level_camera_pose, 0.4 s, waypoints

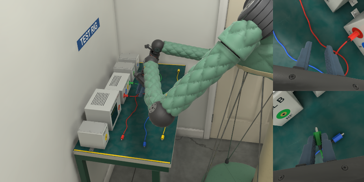R 32 1010 1739, -33 91 24, 59 0 80, 14. L -36 995 1393, -37 91 -18, -46 -1 89, 28. Base. Camera 1878, -3 57 82, 100 5 0
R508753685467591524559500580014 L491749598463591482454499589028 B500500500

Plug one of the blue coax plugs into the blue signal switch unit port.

R499755678462591513533500594000 L493750573471591472429499571028
